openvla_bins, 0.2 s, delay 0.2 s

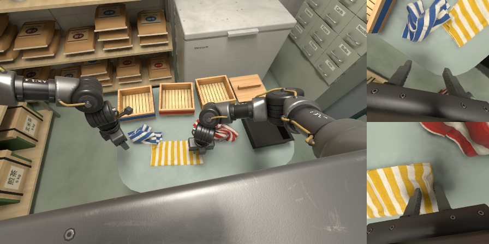R 74 144 832, -4 49 87, 100 -6 8, 30. L -258 76 712, 0 49 87, 58 71 -40, 70. Camera 809, 0 -49 -87

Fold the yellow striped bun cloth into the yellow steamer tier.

126 128 128 128 127 128 39 128 128 128 128 128 128 161
